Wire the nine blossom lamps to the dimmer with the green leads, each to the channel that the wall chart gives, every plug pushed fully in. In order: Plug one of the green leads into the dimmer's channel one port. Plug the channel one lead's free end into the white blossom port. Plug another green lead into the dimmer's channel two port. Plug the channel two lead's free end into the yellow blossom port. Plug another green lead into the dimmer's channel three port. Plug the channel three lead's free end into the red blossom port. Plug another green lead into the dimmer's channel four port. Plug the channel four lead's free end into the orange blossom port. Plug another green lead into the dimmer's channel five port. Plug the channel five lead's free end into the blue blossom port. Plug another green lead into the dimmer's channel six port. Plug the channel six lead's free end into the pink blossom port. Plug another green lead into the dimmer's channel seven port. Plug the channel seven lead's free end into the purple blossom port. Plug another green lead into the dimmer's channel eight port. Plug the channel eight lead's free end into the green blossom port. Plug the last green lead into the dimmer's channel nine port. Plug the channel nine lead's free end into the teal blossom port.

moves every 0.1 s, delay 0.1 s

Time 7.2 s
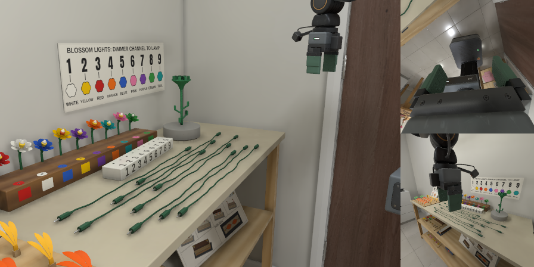C514 R594521517500600501570499571094e638447449

hold
B500500503
B501500510
B502500520
B503500531
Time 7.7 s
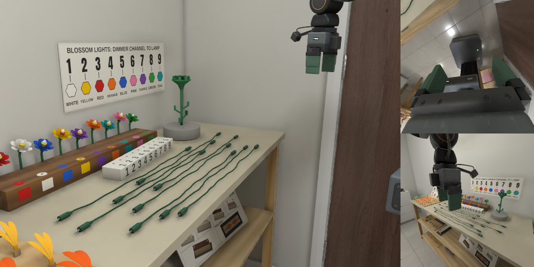C514 R591521515500600501568499573094e637447449

B503500540
R499500499 B504500549
B505500557
B506500563
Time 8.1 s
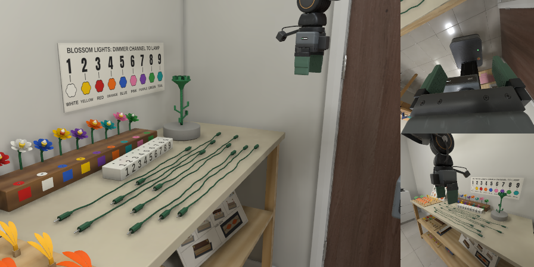C514 R577521505500600501558499582094e632447446

B506500569
B507500575
B507501579
B508501580
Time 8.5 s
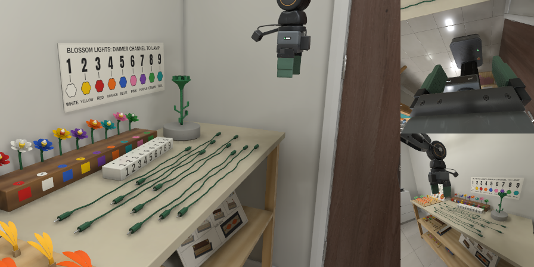C514 R558521486500600501538499592094e624447441

B508501581
B507501582
R500500499 B507501582
B507501579
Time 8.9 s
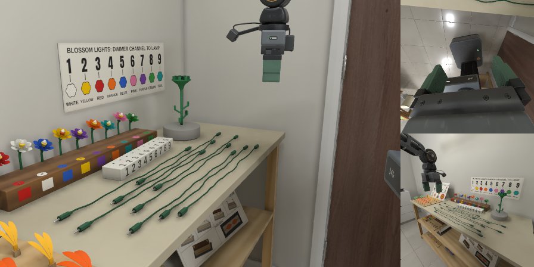C514 R542521461500600501515499599094e618447433

R499500500 B507501575
B506500568
B506500564
B505500556
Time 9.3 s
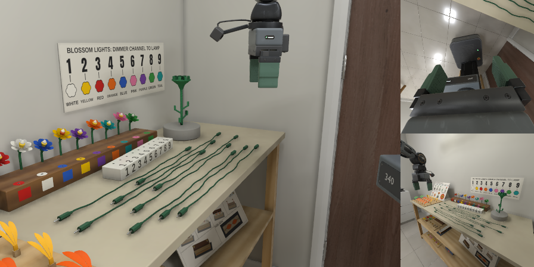C514 R534521437500600501494499600094e614447425

R500500501 B504500549
B503500539
B503500530
R500500501 B502500520
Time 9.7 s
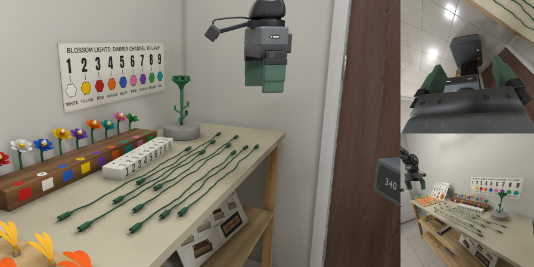C514 R532521423500600501483499598094e612447421

B501500510
B503500499
B510500486
B520500472
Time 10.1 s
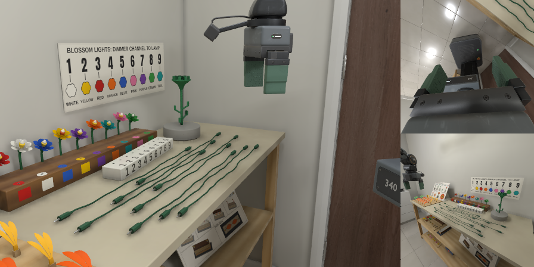C514 R530521421499600501481499598094e610447420

R498501501 B530499457
B538498446
R499500502 B544497437
B551497431
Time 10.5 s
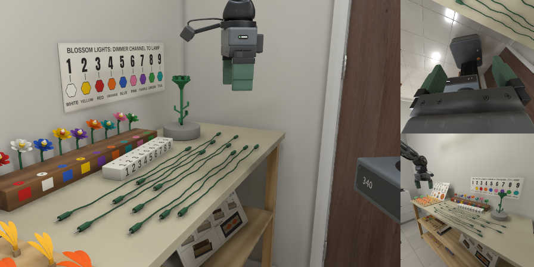C514 R516521438500600501496499600094e595447424

B554496427
B556496425
B555496425
B552497431
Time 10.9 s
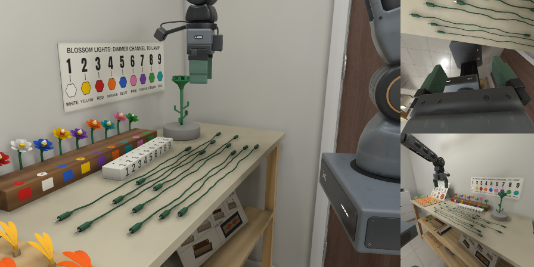C514 R499521465500600501519499598094e573447434

B549497434
B544497442
B535498453
R502499499 B527499466
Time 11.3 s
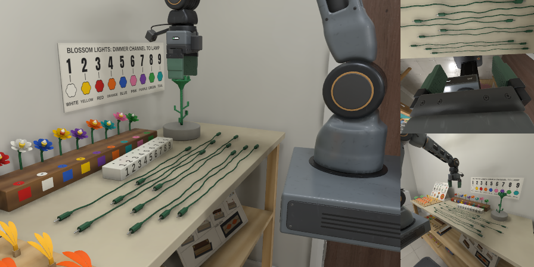C514 R490521490500600501536499593094e558447445

B517499478
hold
R500499498
hold
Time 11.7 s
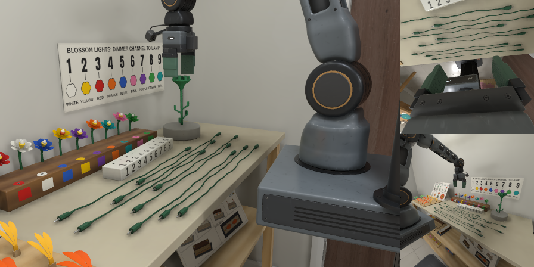C514 R489521495500600501539499592094e555447448

hold
hold
hold
B500500500
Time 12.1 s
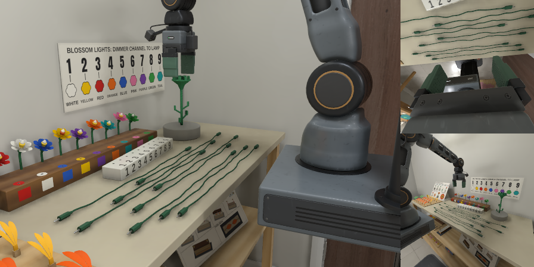C514 R488521494500600501539499592094e555447448

R500504500e500504500
R500512500e500512500
R500520500e500519500
R500525500e499522501
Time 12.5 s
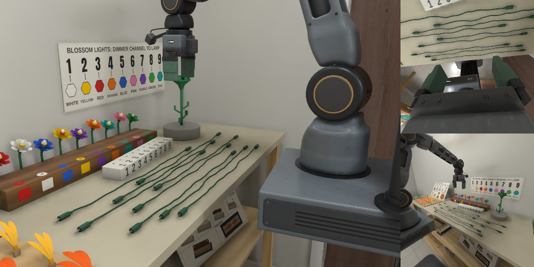C514 R488526494500600501539499592094e554452448

R500525500e499522501
R500523500e499521500
R500521500e500521500
R500521500e500521500
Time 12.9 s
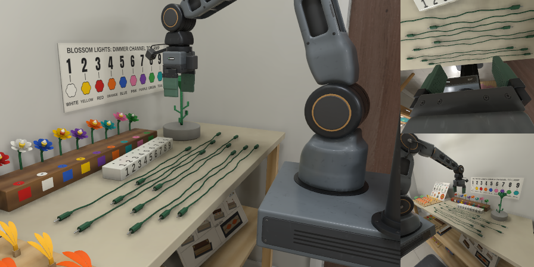C514 R488536494500600501539499592094e554461448

R500521500e500521500
R500520500e500521500
R500516500e501521499
R500509500e502515499
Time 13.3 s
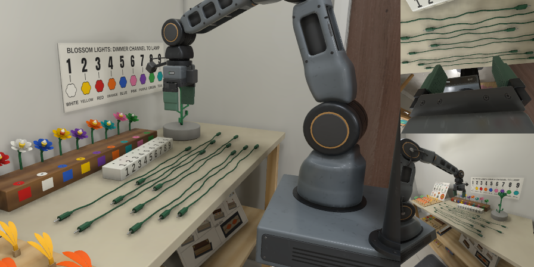C514 R488544494500600501539499592094e554470448

hold
hold
hold
hold
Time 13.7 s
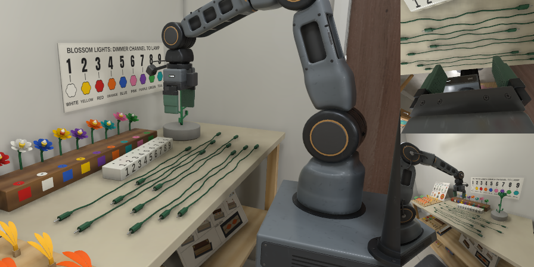C514 R488545494500600501539499592094e555471448

R500500500500500500460
R501496502499498499460
R503494506498495497460
R506499514497490493460
R509507523497484489460
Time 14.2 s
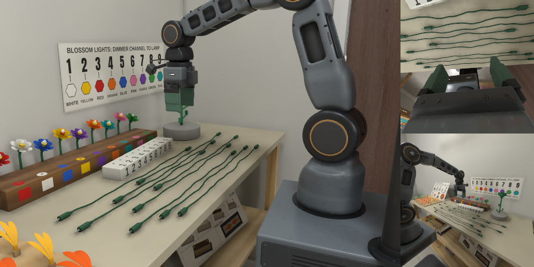C514 R489543496503600499534500594077e553472450

R512515531497478485460
R514519535497475482460
R514521537499473480465
R514522538501473481500
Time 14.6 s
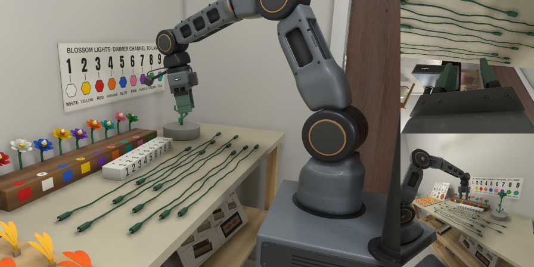C514 R495550510527596499502500600041e542479460

R514522538504473481500
R513522538506473481500
R512522537508473482500
R512522537509473483500
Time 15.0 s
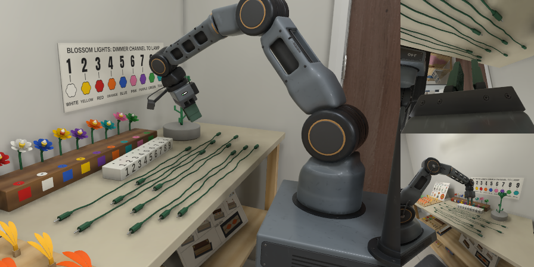C514 R500558524548586516468500595020e536485466

R512522536511473484500
R511523535512472485500
R511522534514472486500
R510521531515474488500
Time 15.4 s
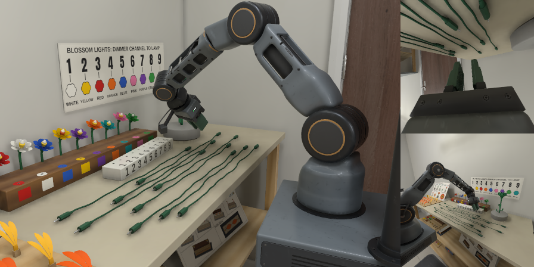C514 R505567540554569548433500575020e533489469

R508521525513477491500
R506520519511482494500
R504516510507489497500
R501511504503494499500
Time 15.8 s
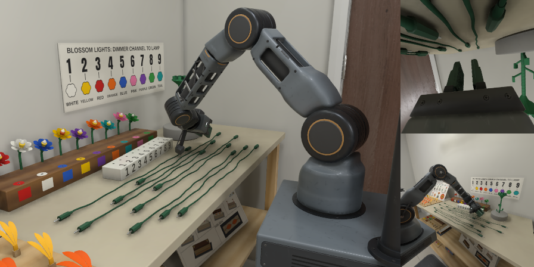C514 R509577551542549577412500548020e531493473

R500506501
R500503500
R500501500501500500500
hold
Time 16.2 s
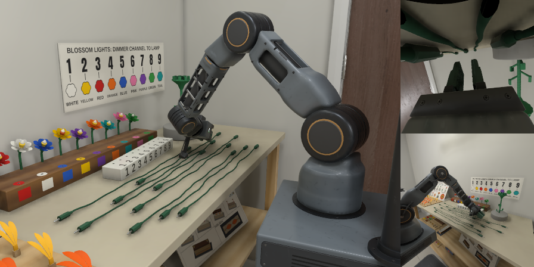C514 R509579552540547579411500545020e531494474

hold
hold
R503501505
R506502511
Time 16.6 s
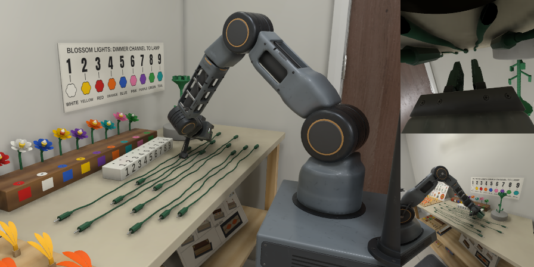C514 R509579552540547579411500545020e531494474

R510504518
R512506522
R512509521
R508511515
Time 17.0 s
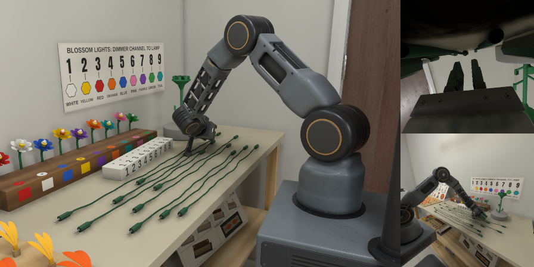C514 R513581559540547579411500545020e532496478

R504511507500500500500
R502507503
R501504500
R500502500
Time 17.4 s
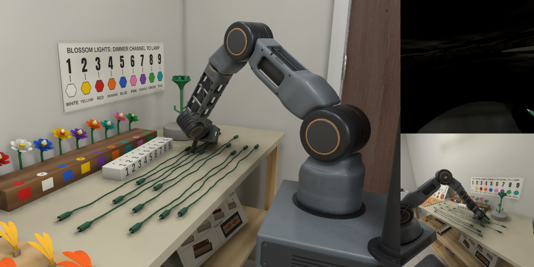C514 R515585563540547579411500545020e532499482

hold
R500502500499500500481
hold
hold
hold
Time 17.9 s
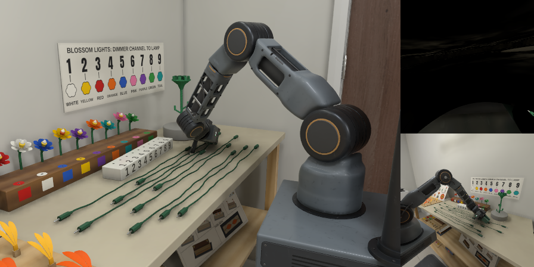C514 R515585563540547579411500545015e532499482

hold
hold
hold
hold
R500495499499501500500
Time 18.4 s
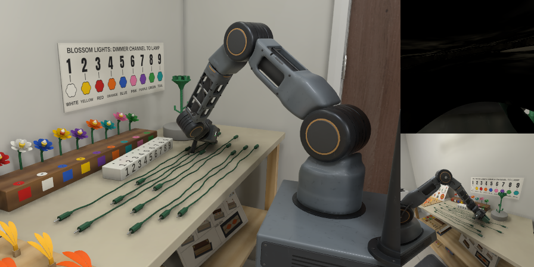C514 R515585563540547579411500545010e532499482

R497488496498502501500
R487482488494507504500
R477480479489513507500
R468482472485518510500
